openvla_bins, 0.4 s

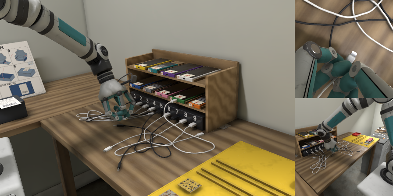R -85 77 1040, 40 92 0, -88 38 -28, 11, tips 0 -12 132, -21 7 91, 9 12 131, 14 0 115, 10 -10 116. Base. Camera 459, -7 -94 -34

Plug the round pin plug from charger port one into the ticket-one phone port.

98 145 115 133 178 148 0 128 128 128 128 128 128 128 128 128 128 128 128 128 128 128 128 128 128
